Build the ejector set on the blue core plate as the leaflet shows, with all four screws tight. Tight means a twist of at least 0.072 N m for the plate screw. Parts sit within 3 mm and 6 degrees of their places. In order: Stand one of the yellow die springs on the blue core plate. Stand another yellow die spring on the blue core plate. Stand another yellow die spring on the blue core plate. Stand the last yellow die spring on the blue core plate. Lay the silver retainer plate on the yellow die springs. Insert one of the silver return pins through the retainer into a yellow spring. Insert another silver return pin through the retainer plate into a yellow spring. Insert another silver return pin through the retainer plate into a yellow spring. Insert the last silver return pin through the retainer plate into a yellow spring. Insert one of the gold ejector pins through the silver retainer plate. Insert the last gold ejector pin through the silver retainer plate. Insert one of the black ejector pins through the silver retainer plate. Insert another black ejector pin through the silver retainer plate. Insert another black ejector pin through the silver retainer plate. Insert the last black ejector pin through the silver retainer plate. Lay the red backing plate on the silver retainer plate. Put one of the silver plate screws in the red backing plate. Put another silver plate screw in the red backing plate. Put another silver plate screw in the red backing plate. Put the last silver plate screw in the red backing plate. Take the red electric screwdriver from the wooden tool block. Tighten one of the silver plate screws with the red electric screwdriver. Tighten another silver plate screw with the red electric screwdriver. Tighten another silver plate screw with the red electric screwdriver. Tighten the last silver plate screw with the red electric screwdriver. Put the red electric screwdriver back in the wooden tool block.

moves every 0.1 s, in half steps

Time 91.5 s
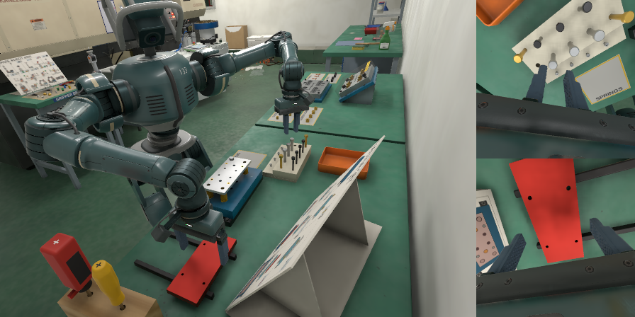C531 R472629356500600500410500544100e402555376 L543614475499600501404500471027e544549550

L504520502
L500512500
hold
hold
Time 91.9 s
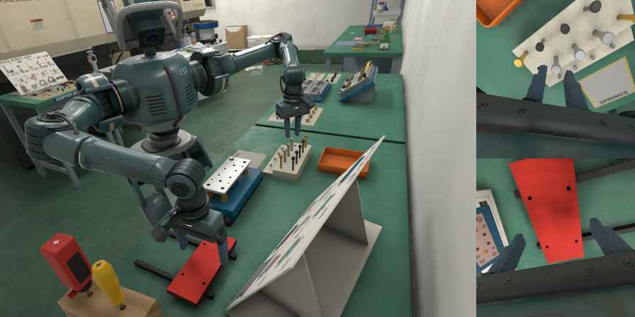C531 R472629356500600500410500544100e402555376 L544617476500600501404500471027e545550550

hold
L500508497
L500516497
L499518499
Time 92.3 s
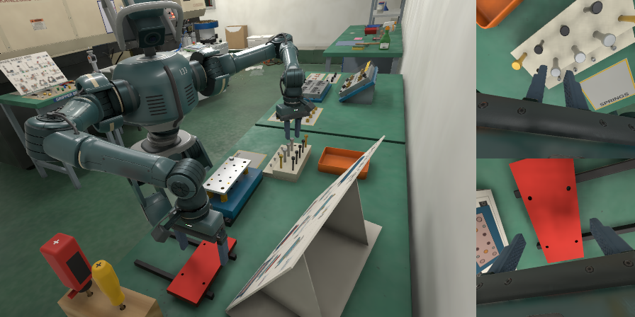C531 R472629356500600500410500544100e402555376 L544619475500600501404500471027e545550549

L500518500
hold
hold
hold
L500500500500500500483
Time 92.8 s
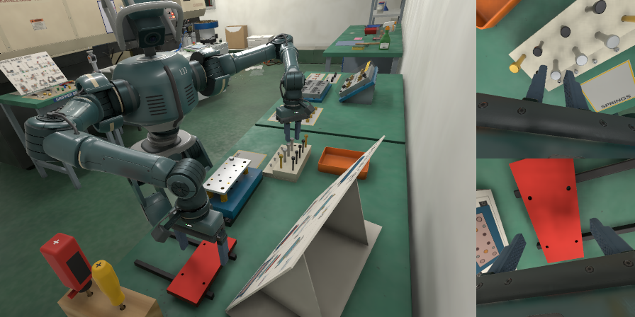C531 R472629356500600500410500544100e402555376 L544621475500600501404500471027e545551549

hold
hold
hold
hold
hold
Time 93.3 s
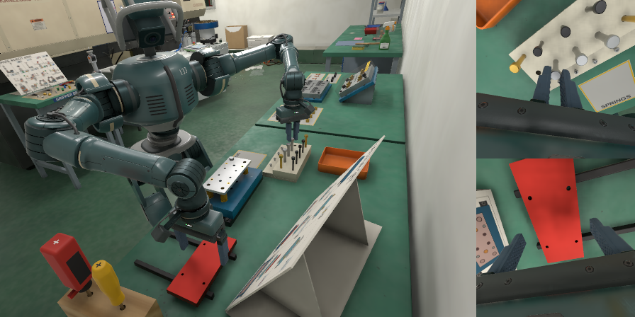C531 R472629356500600500410500544100e402555376 L544621475500600501404500471015e545551549

L499488499
L500468500
L499442499
L494418497
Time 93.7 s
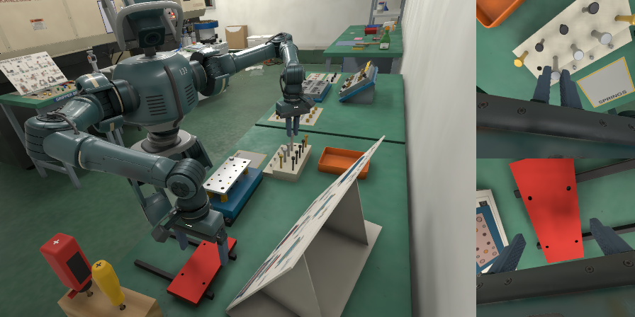C531 R472629356500600500410500544100e402555376 L544614475500600501404500471015e545549550

L482410487
L464414470
L444432454500494500500e498448448
L427458439500486500500e497444429
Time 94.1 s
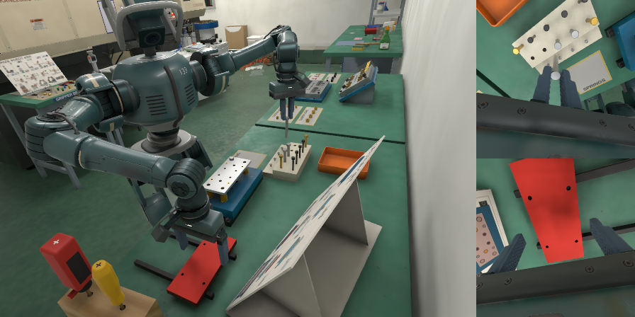C531 R472629356500600500410500544100e402555376 L536596469500600501405500469015e544541544

L419478433500482500500e495450418
L416490433500482500500
L415492432500484500500
L416492430499486501500
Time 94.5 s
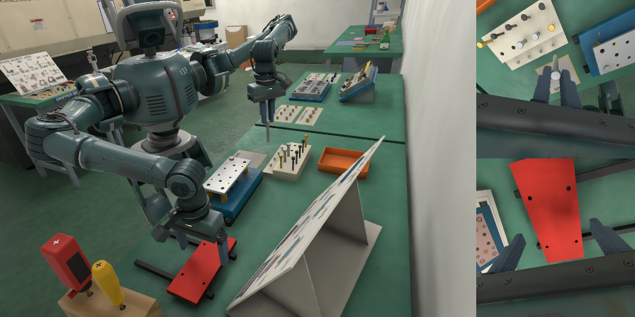C531 R472629356500600500410500544100e402555376 L518592453501600501410501457015e542530524

L423494435499488501500
L433494445499488501500e470472427
L449496457499490501500
L466502472500494500500
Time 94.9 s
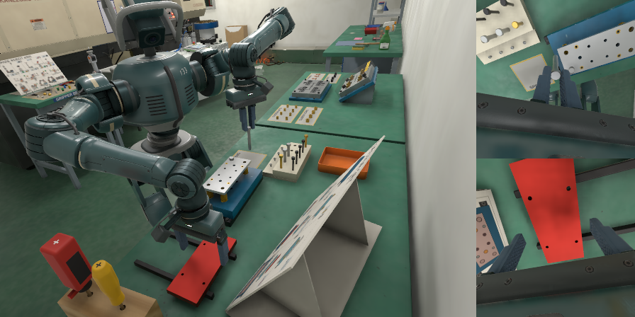C531 R472629356500600500410500544100e402555376 L503591441500600501414501449015e536525508

L478512482500496500500
L485526487
L492532491
L497530497
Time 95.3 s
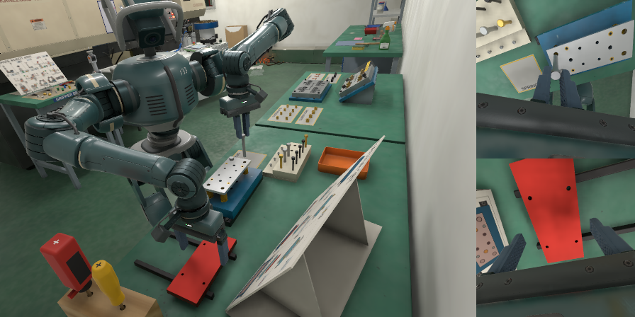C531 R472629356500600500410500544100e402555376 L499596438500600501415501448015e535526502

L499520501
L500508500
hold
hold
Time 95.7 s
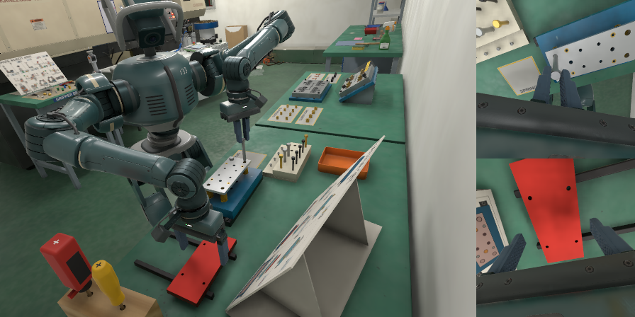C531 R472629356500600500410500544100e402555376 L499598438500600501415501448015e536527501

hold
L500504503
L498510504499500501500
L498514504
L500516503
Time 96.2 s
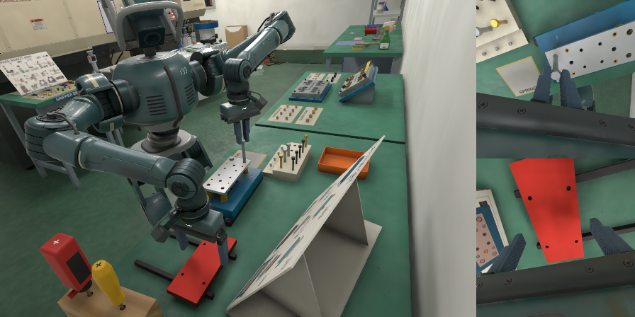C531 R472629356500600500410500544100e402555376 L499600438500600500415500448015e536528502

L500526500
L500538500
L499548501
L500556503500500500504
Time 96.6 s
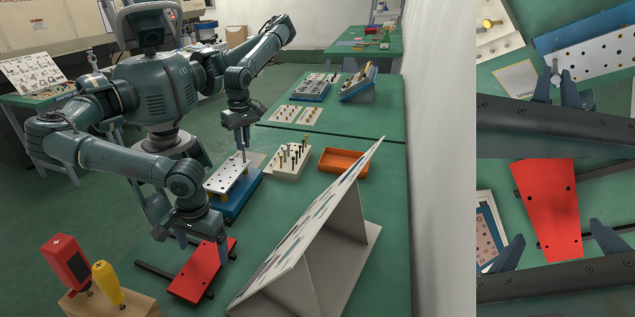C531 R472629356500600500410500544100e402555376 L498605438500600500415500448016e537530500

L500554503
L500554503e501516483
L500546503
L498536504
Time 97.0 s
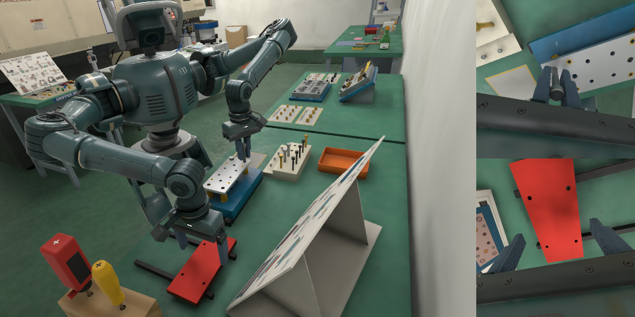C531 R472629356500600500410500544100e402555376 L499615438500600499415500448016e537533498

L500526503
hold
hold
hold
L500504503501498501500
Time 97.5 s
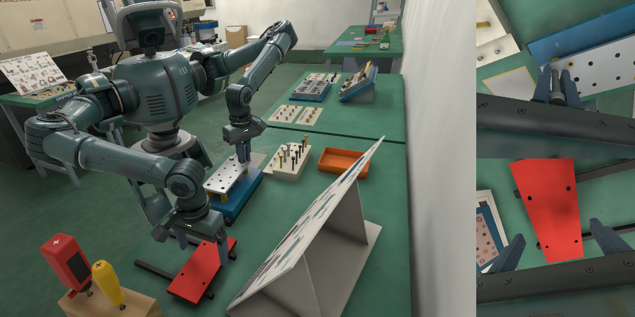C531 R472629356500600500410500544100e402555376 L498617438500600499415500448015e538534497

L501500501500494500500
L501500501500486500500
L500500500499478499500
L500500500497472497500
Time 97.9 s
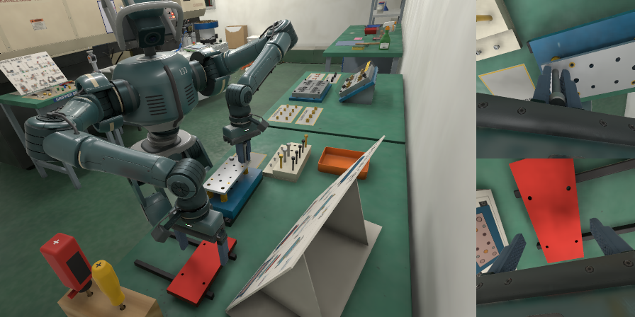C531 R472629356500600500410500544100e402555376 L499617438501600499420500439015e537533497

L500500500497468497500
L500500500499466499500
L500500500497466497500
L500500500497466497500
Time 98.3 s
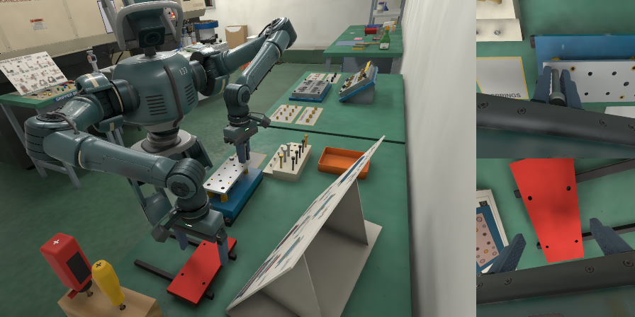C531 R472629356500600500410500544100e402555376 L499617438503600497439500421015e536531497

L500500500497468497500
L501500499496470498500
L500500500497474500500
L500500500499480499500e492490497
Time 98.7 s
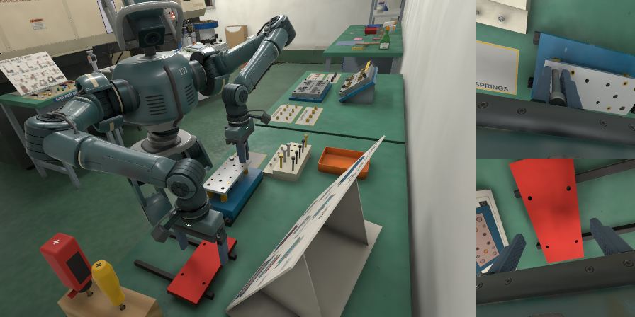C531 R472629356500600500410500544100e402555376 L499617438505600496458498409015e535530497

L500500500499486499510
L500500500500494500503
L500498500
L500488500501500501500
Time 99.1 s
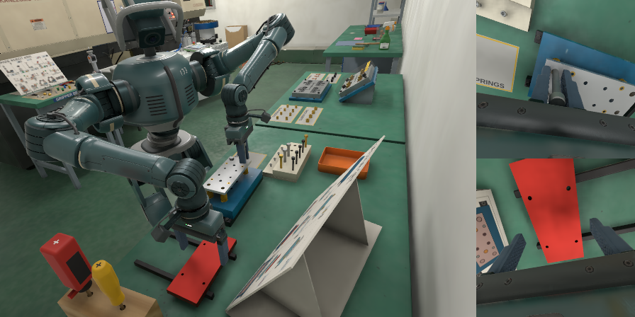C531 R472629356500600500410500544100e402555376 L499617438506600496464498407018e534529496

L500474500503500503500
L500466500503500503500
L500464500504500504500
L500462500503500506500
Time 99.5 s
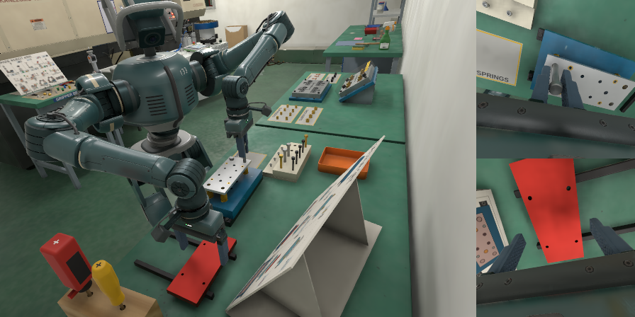C531 R472629356500600500410500544100e402555376 L499610438504600498464500407018e535527499

L501464501503500506500
L500468500504500504500
L500474500
L500484500501502501500
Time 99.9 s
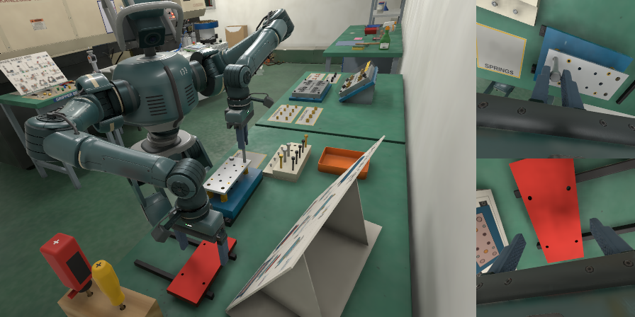C531 R472629356500600500410500544100e402555376 L499603438500600500464500407018e535526501

hold
hold
hold
hold
L500502500500500500489
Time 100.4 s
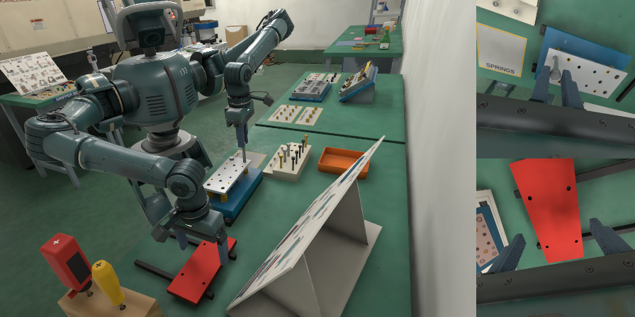C531 R472629356500600500410500544100e402555376 L499602438500600500464500407018e535526501

hold
L500500500
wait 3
L499498499
L497498497
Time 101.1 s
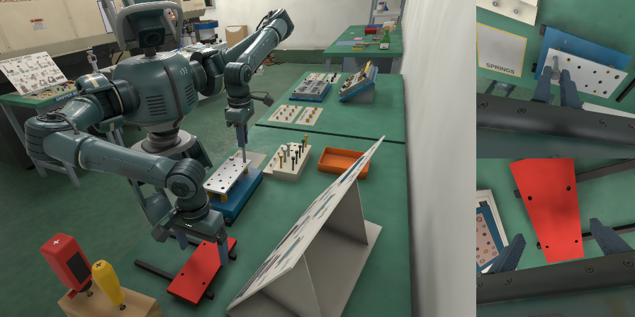C531 R472629356500600500410500544100e402555376 L499602438500600501464500407015e535526501

L499498496
hold
hold
hold
L499502499
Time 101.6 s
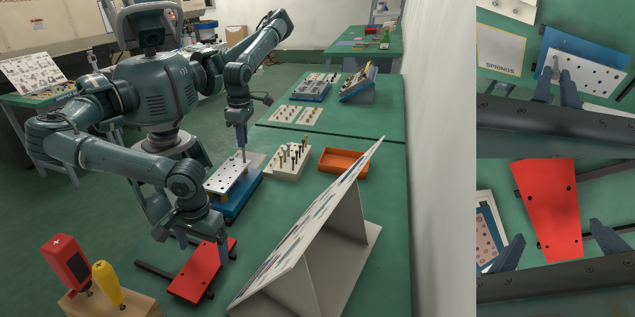C531 R472629356500600500410500544100e402555376 L498602438500600501464501407015e534526501

L497504500
L497508500
L499514499
L500524500
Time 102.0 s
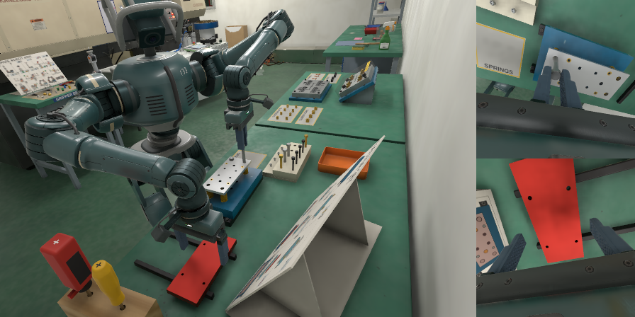C531 R472629356500600500410500544100e402555376 L498605438500600501464501407015e535526500

L500530500
L500530500
L500528500
L499522499e496502490
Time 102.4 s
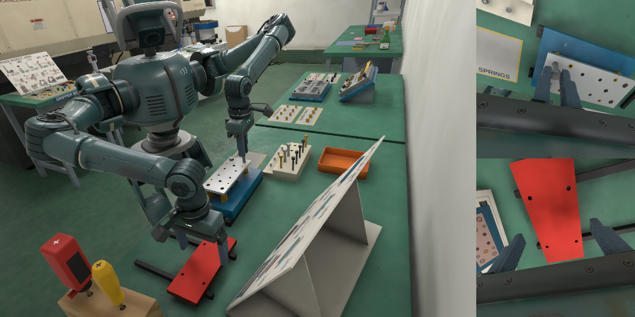C531 R472629356500600500410500544100e402555376 L498611438500600500464500407015e535529498

L499520499
L500522500500498500500
L500526500
L500522500
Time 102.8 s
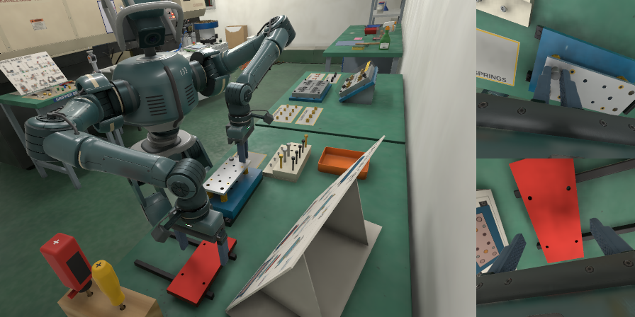C531 R472629356500600500410500544100e402555376 L498617438500600501464501407015e535530496

L500516500
L500508500
hold
L500500500
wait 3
L500502500500500500510
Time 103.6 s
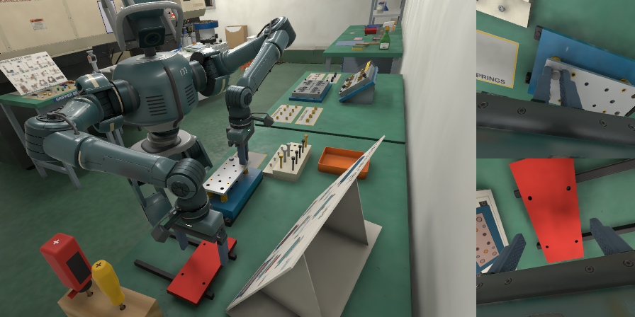C531 R472629356500600500410500544100e402555376 L498618438500600501464500407015e535531496

L500502500500500500507
hold
hold
L500498500
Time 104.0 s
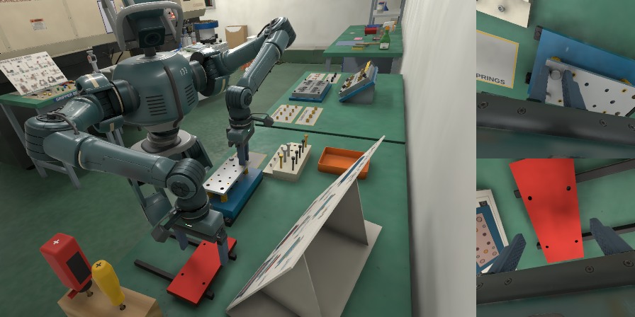C531 R472629356500600500410500544100e402555376 L498618438500600501464500407022e535531495

L500484500
L504466502
L517462512
L533466524500500500505
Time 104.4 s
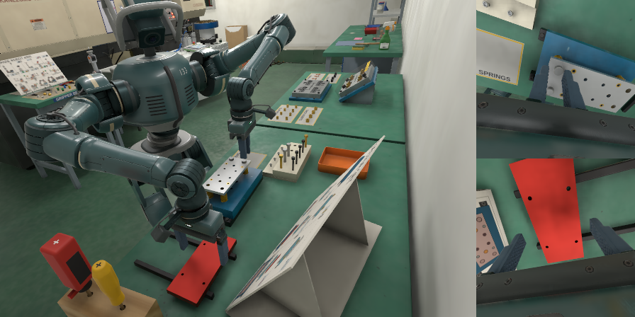C531 R472629356500600500410500544100e402555376 L501612440500600500464500407022e536529499

L555480539
L573494549
L580502554
L580502554e520514580
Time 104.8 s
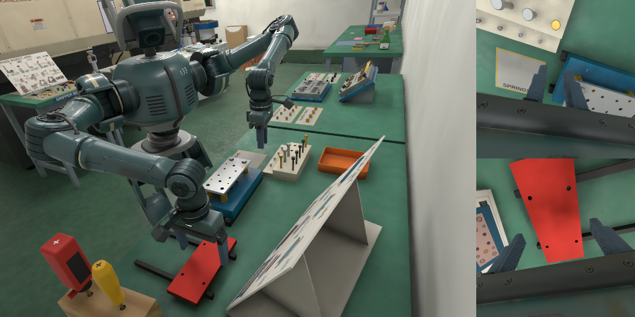C531 R472629356500600500410500544100e402555376 L517610451500600500465500406027e542532516

L579500552e515518578
L579500552e518540579
L577502551e514544574
L569506545
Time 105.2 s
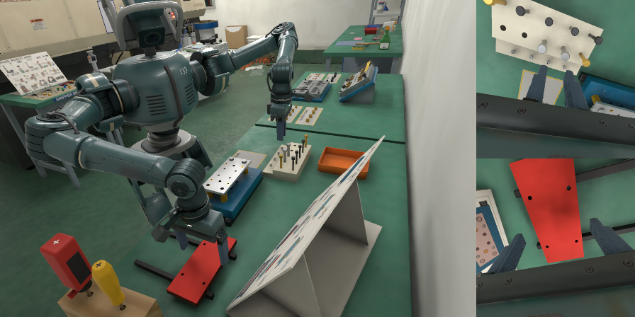C531 R472629356500600500410500544100e402555376 L534610462499600501465500407027e545539534

L548518532501502499500e506532538
L528528518e506532519
L512530508e505524506
L503520500
